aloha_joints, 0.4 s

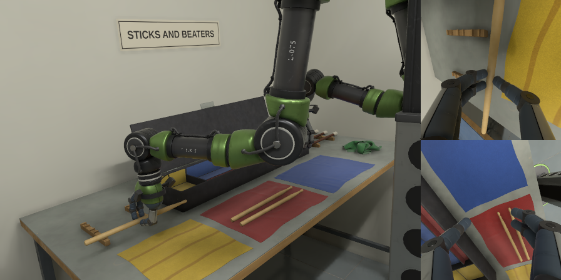R joints -4 -22 128 -17 -70 -155, 382 -229 967, 0 0 -100, -94 34 0, 70, tips 0 -44 145, 12 43 146, -12 43 146. L joints 26 2 92 -3 -99 -27, 497 395 874, 55 0 -83, -83 0 -55, 8, tips 0 12 145, 12 -14 147, -12 -14 146. Torso joints 750. Base. Camera -289 822 1295, 72 -65 -24, -68 -73 -8
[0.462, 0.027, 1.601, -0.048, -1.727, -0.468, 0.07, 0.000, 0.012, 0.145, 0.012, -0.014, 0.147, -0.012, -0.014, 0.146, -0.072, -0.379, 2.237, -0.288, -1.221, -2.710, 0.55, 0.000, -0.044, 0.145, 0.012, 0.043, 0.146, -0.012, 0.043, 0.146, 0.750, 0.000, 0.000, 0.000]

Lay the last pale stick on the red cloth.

[0.364, -0.194, 1.834, -0.064, -1.806, -0.374, 0.00, 0.000, 0.003, 0.142, 0.012, -0.006, 0.145, -0.012, -0.007, 0.143, -0.073, -0.377, 2.235, -0.289, -1.222, -2.710, 0.56, 0.000, -0.044, 0.145, 0.012, 0.043, 0.146, -0.012, 0.043, 0.146, 0.750, 0.000, 0.000, 0.000]
